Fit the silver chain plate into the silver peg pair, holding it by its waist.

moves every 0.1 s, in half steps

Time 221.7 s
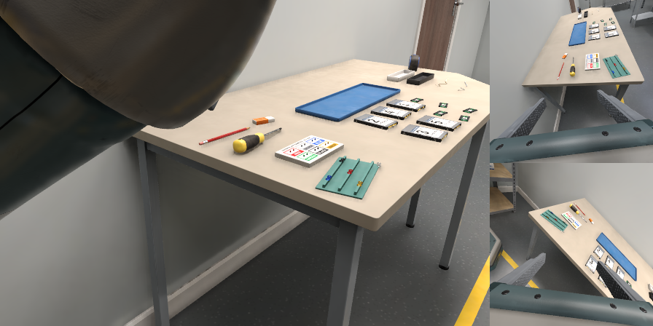C524 R645538436434564539514460591128e701546344 L476538408524566571589515456128e426547304

R501498497 L501498497
L514502503497500502500
L534506511489498505500
L563514523481498508500
L585520535476498511500
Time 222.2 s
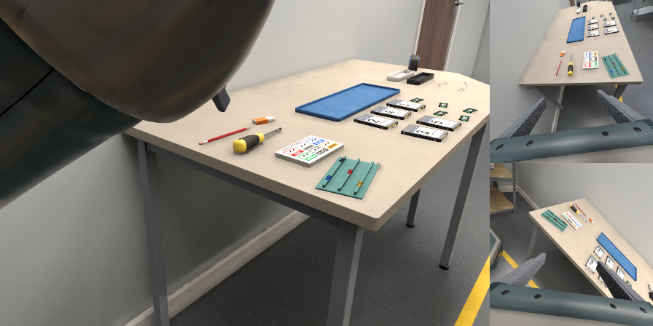C524 R645538436434564539514460591128e701546344 L480539409522570568589515456128e426546311

L604524542473498510500
L616526546472498511500e556472676
L625528547472498511500e557450673
L627528548472498511500e554432666
L629530547473500510460e562430653
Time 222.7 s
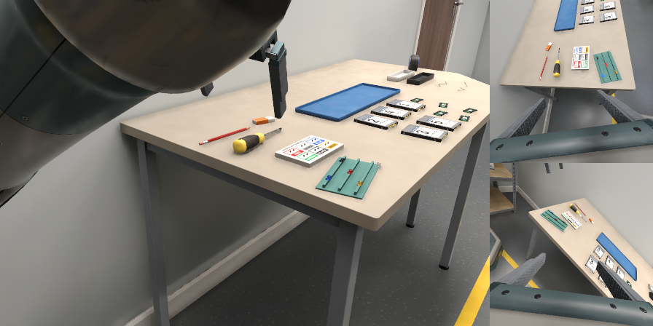C524 R645538436434564539514460591128e701546344 L505546420514584552588513455128e436539344

L627532548477500508460e568428640
L628534550477500505460e572428627
L628536550481498503460e581436616
L630538551481498500460e599462603
L630540551484498501468
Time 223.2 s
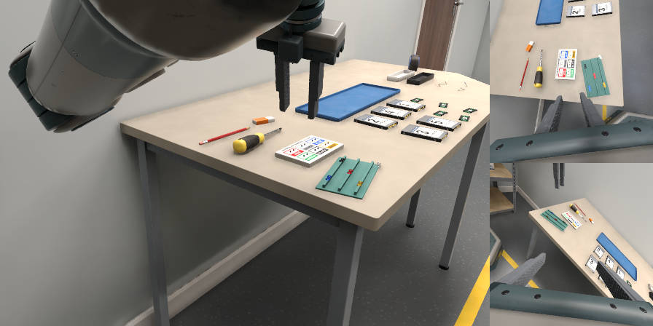C524 R645539436434564539514460591128e701546343 L531553430510591539588510454028e451526370

L630540551484500498500
L631542550487500499500
L630546551488500496500
L630548551491500497500
L623550548492498496500
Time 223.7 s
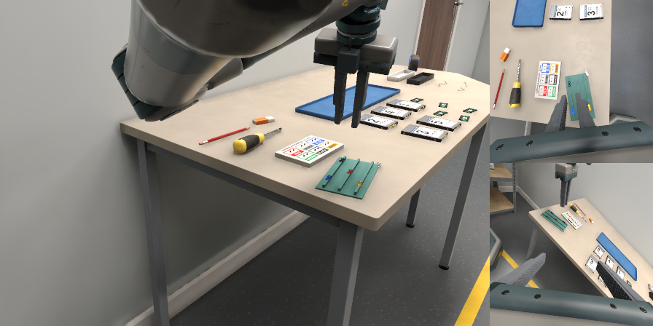C524 R645539436434564539514460591128e701546343 L556562441510595531589506454022e476527383

L610548543495498496500
L590544534497498495500
L565538526
L544528516
L523518509
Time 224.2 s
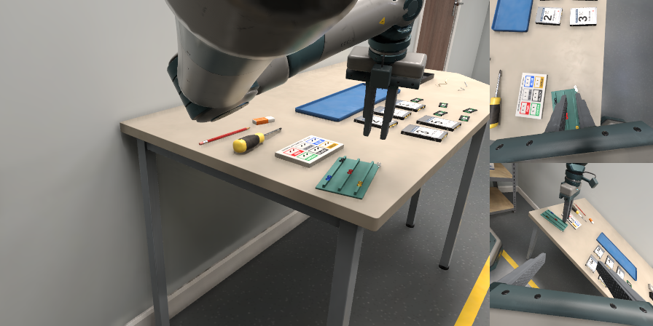C524 R645539436434564538514460591128e701546343 L571569447511595528589504455022e492528387

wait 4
L499498498
hold
L498496497
hold
hold
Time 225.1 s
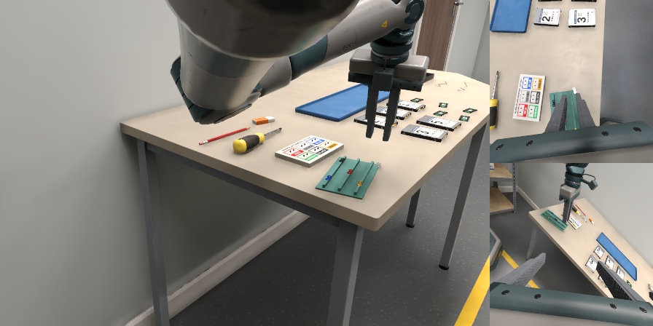C524 R645539436434564538514460591128e701546343 L572571447511595529589503455022e493529387

L498496497
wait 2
L503508505491498504494
L508520512481498508500
L516536521469496511500
L520546527464496514500
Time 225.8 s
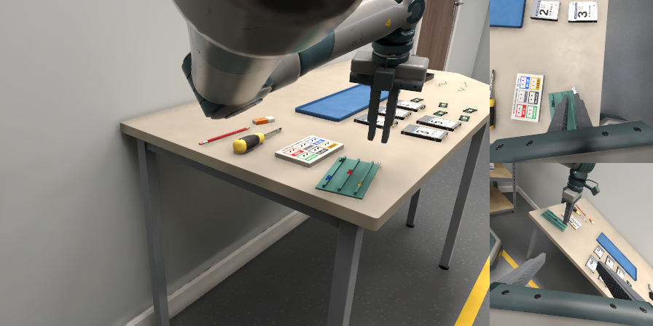C524 R645538436434564539514460591128e701546343 L573573449508597521589502455016e499527389

L523554528464496514500
L521556525467498512500
L515552519478498507500
L509544513489498505500
L504534507
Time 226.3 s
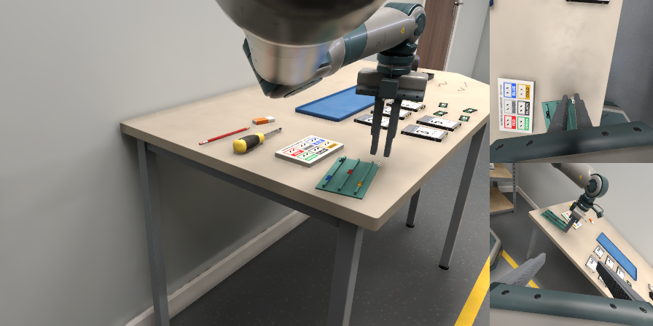C524 R645539436434564538514460591128e701546343 L577583454501600501590500457016e518521392

L502524503
L500518500
L497514499
L499510498
L499508498
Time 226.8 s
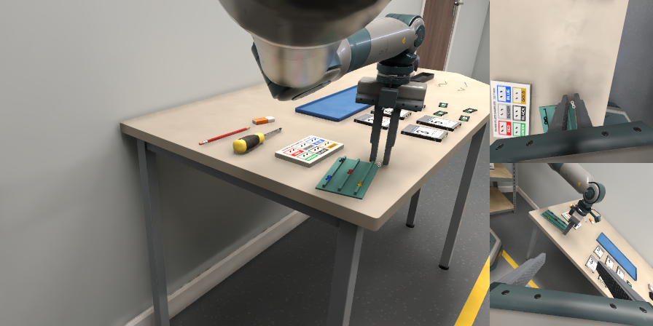C524 R645539436434564539514460591128e701546343 L578588455500600500590500457016e520522391

L498504497500500500500
hold
hold
hold
L495496496500500500497
hold
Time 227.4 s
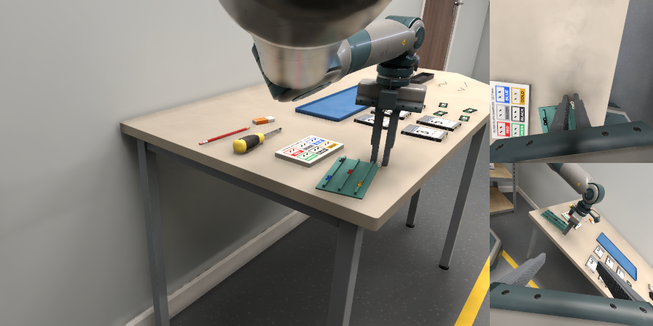C524 R645539436434564539514460591128e701546343 L578589455500600500590500457013e520522391

L495494496500500500497
hold
L499496498500500500497
hold
hold
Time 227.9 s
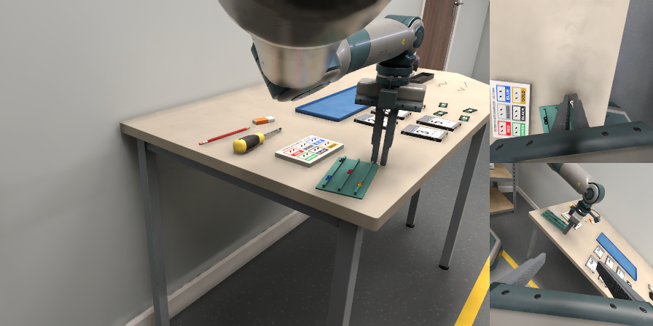C524 R645539436434564538514460591128e701546343 L578589455500600500590500457008e520522391

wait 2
L498492497
L498488497
L498484497500502500500
L495482496500506500500
L491484494500514500500
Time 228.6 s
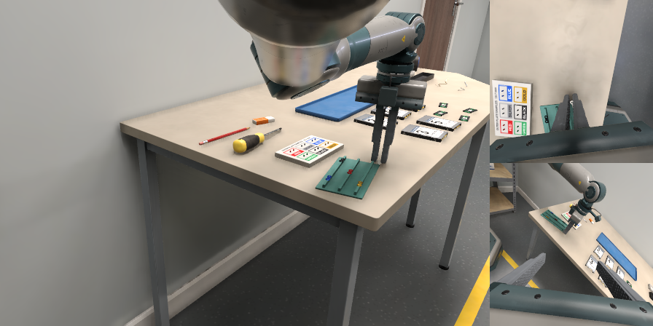C524 R645539436434564538514460591128e701546343 L577587455500600500590500456008e520521392

L485488491500522500500
L483494489500526500500
L483498489499526498500
L486500493499520498500
L489500495499514498500
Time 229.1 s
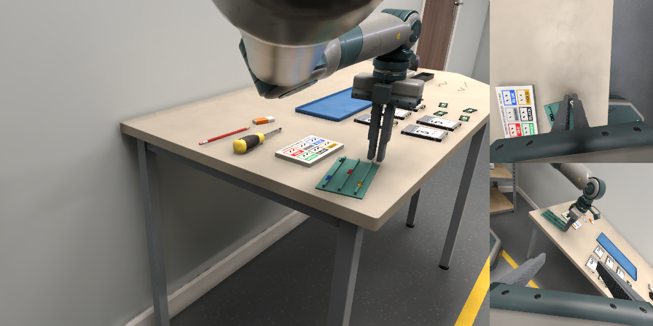C524 R645539436434564538514460591128e701546343 L575586453500600500582500443008e516521392

hold
L497498495
hold
hold
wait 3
L499500498500512500500
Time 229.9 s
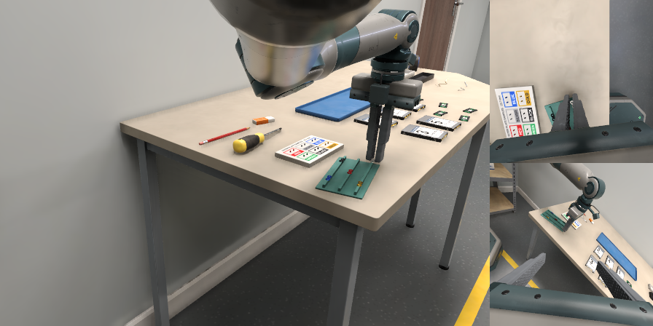C524 R645539436434564538514460591128e701546343 L574586453500600499580500441008e515521392

L501502497500520500500
L501502497502520499500
L499502496
L498502497502506499500
L496500498500502500505
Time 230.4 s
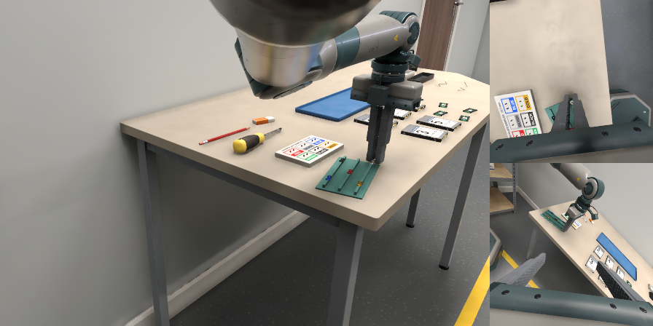C524 R645539436434564538514460591128e701546343 L575587453500600500574500433008e514521392

hold
hold
hold
L499498498500498500500
L498498497500486500500e507506496
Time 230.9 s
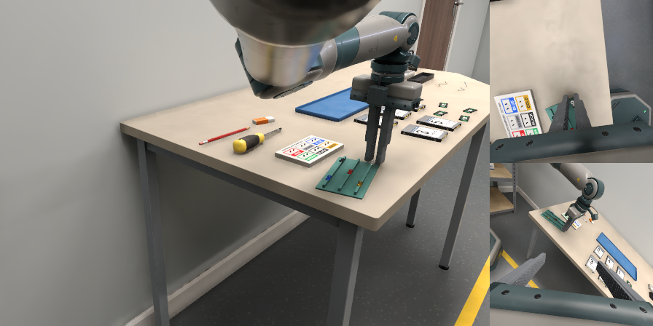C524 R645539436434564539514460591128e701546343 L574587453500600500574500433013e515521392

L494496494500470500500
L492496491500458500500
L490496488500454500500
L488496486501464502500
L489498483
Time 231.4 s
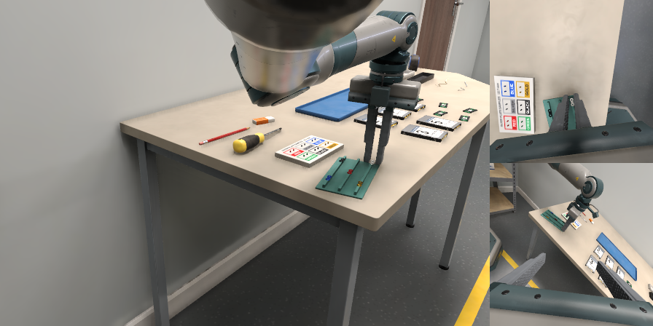C524 R645539436434564538514460591128e701546343 L573587452500600500589500454013e513524391

L492498484
L494498487500498500500
L496498491
hold
hold
hold
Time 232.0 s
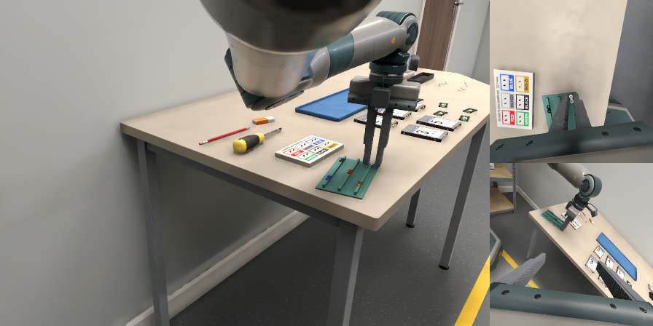C524 R645539436434564538514460591128e701546343 L572587450500600500590500456013e511525390

hold
L496500498500500500497
L496500498500500500496
hold
hold
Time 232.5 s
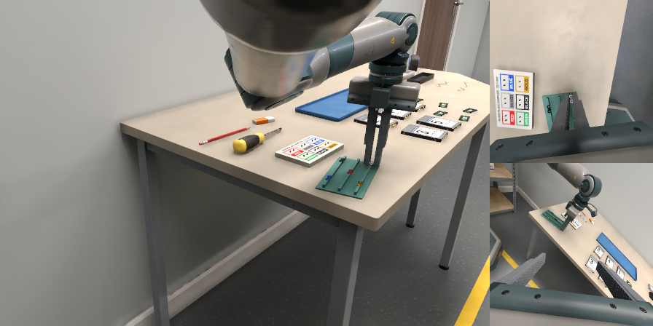C524 R645539436434564539514460591128e701546343 L572587450500600500590500456009e511525390

hold
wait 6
L498496497
L498492497
L498484497
L498474497
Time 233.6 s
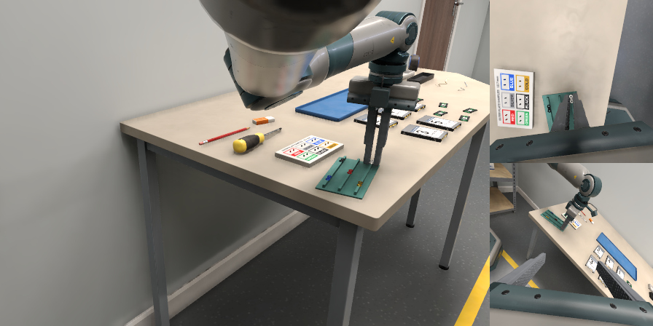C524 R645539436434564538514460591128e701546343 L572587450499600500590500456009e511525391

L499472498
hold
hold
hold
hold
hold
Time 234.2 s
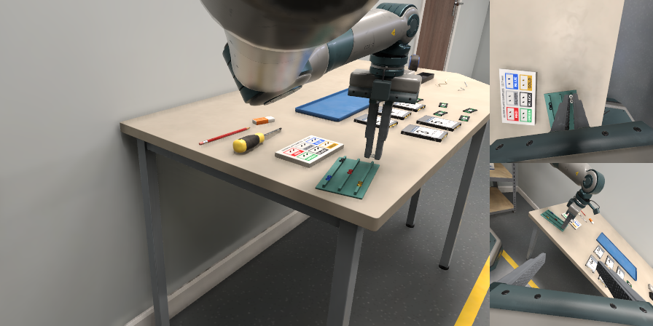C524 R645539436434564538514460591128e701546343 L572583450499600500590500456009e511523391

hold
L489488502
L478478510502502499500
L453470526502506499500
L431470541500512500500
L413474553499518498500
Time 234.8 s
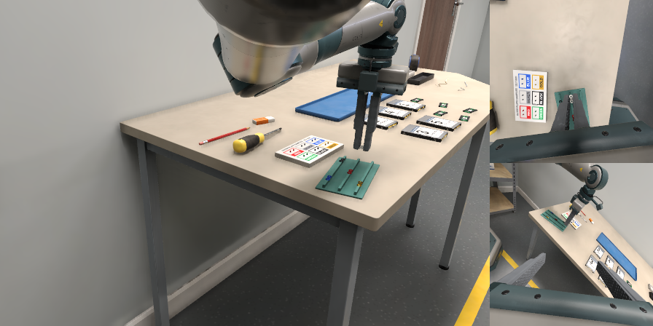C524 R645539436434564539514460591128e701546343 L565579454500600500588500452009e507521392

L404482558499522498500e472470509
L401490560500524500500
L403498559500524500500
L403510559501522502500
L406518557502520499500
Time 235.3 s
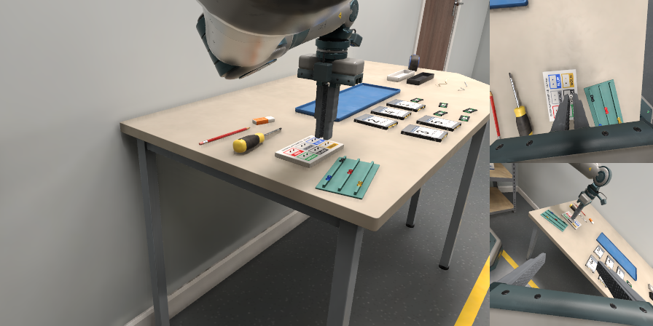C524 R645539436434564539514460591128e701546343 L546579467500600499579500439009e502515394

L426526544502514499500
L447530528
L473526513
L489520505
hold
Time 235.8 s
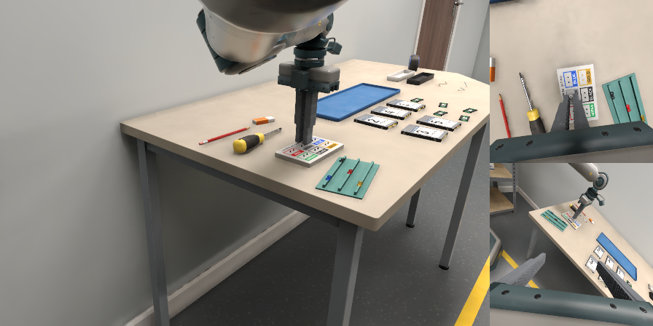C524 R645539436434564539514460591128e701546343 L538584472500600499576499435009e502513394

hold
L498500497501500502500
hold
L498498497
hold
hold
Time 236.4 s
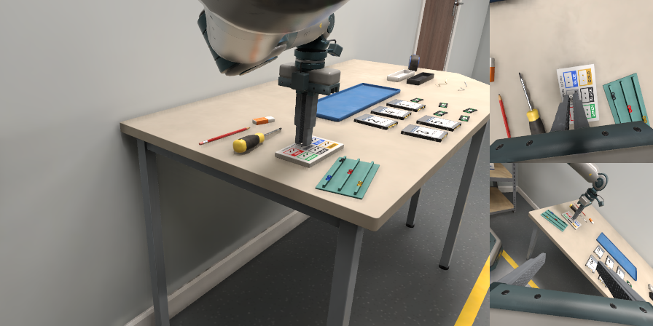C524 R645539436434564539514460591128e701546343 L538585472500600500576500435009e502514394

hold
hold
L499496496
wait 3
L498502497
L499504498
L499506498
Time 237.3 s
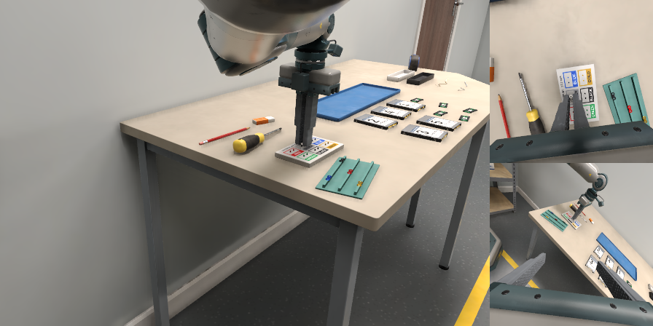C524 R645539436434564539514460591128e701546343 L538585472500600500576500435009e502514394

L499504498
L498504497
hold
hold
L498500497
hold
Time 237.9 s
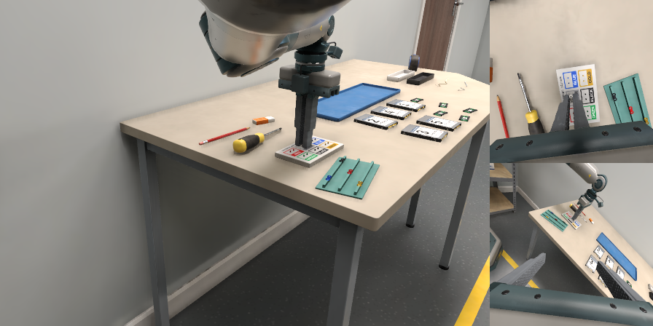C524 R645539436434564539514460591128e701546343 L538586472500600500576500435009e503514394

hold
L498498497500500500507
hold
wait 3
L498492497
L498484497
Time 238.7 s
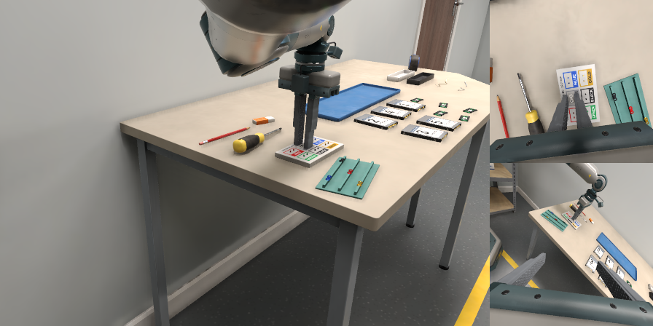C524 R645539436434564538514460591128e701546343 L538586472499600500576500435016e503514394

L497472495502500499500
L497462492506500498500
L493456490515500497500
L491452487524500496500
L489456483532500494500
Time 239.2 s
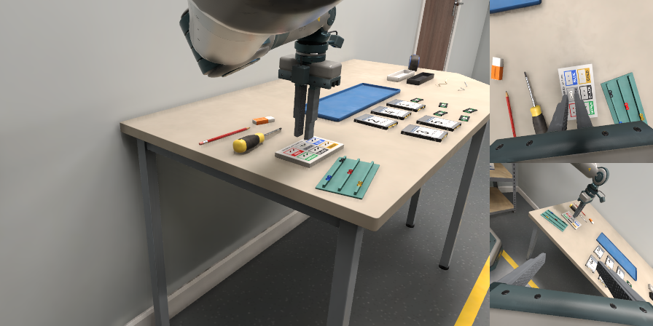C524 R645539436433564538514460591128e701546343 L538579471500600506576504435016e494515393

L489458483536500493500e403536466
L489460483539500494500e411538463
L491462482536500493500
L492462484530500495500
L495466484521500496500
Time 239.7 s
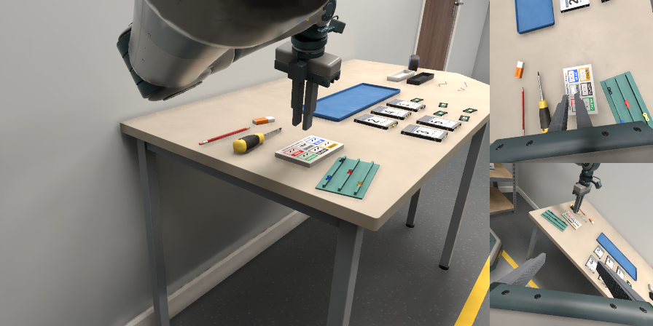C524 R645538436434564538514460591128e701546343 L536572468504596529577516438016e476521386

L495476489
hold
hold
hold
hold
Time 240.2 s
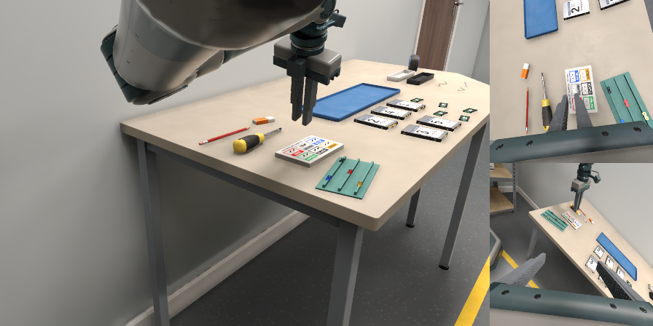C524 R645539436434564538514460591128e701546343 L535569467505593535577519439016e472522384

hold
hold
hold
hold
hold
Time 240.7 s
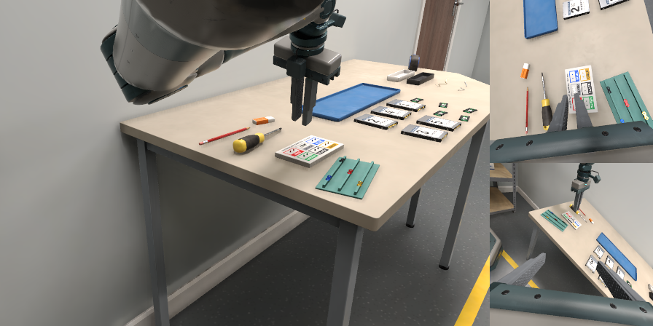C524 R645539436434564538514460591128e701546343 L535569467505593535577519439016e472522384

done
